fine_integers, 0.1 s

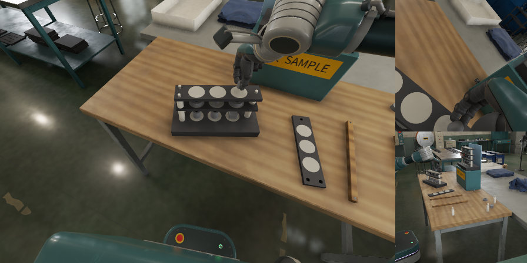R 516 -47 185, -1 -1 -100, 97 25 -1, 12, tips 15 31 124, 24 58 125, 7 59 126, -10 43 56, -22 42 51. Base. Camera 123 9 504, 54 10 -84, 17 -99 0
51552,-4679,18464,-19263,-24764,205,1190,1483,3129,12424,2404,5761,12523,684,5879,12560,-1006,4289,5576,-2180,4165,5103,0,0,0

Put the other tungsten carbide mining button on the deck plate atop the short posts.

51782,-4873,17101,-19266,-24758,213,0,1592,3968,12218,2301,5293,12357,576,5508,12377,-1019,4318,5554,-2140,4164,5104,-6,22,1
